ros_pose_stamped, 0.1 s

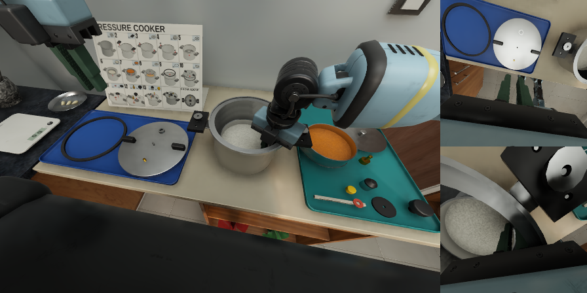R 451 -77 67, 1 1 -100, -51 -86 -1, 9. L 396 297 270, 0 0 -100, 0 -100 0, 14. Base. Camera 178 13 422, 59 11 -80, 18 -98 0
right_pose: {position: {x: 0.4514, y: -0.0766, z: 0.0665}, orientation: {x: -0.965, y: 0.262, z: -0.002, w: 0.004}}
right_gripper: {position: 0.0088}
left_pose: {position: {x: 0.3958, y: 0.2965, z: 0.2703}, orientation: {x: -1.000, y: -0.001, z: 0.002, w: 0.001}}
left_gripper: {position: 0.0141}
base: {forward: 0.0000, left: 0.0000, turn_left: 0.000}

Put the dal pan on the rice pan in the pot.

right_pose: {position: {x: 0.4514, y: -0.0766, z: 0.0785}, orientation: {x: -0.965, y: 0.262, z: -0.002, w: 0.004}}
right_gripper: {position: 0.0094}
left_pose: {position: {x: 0.3958, y: 0.2965, z: 0.2704}, orientation: {x: -1.000, y: -0.001, z: 0.001, w: 0.002}}
base: {forward: -0.0001, left: 0.0002, turn_left: 0.000}
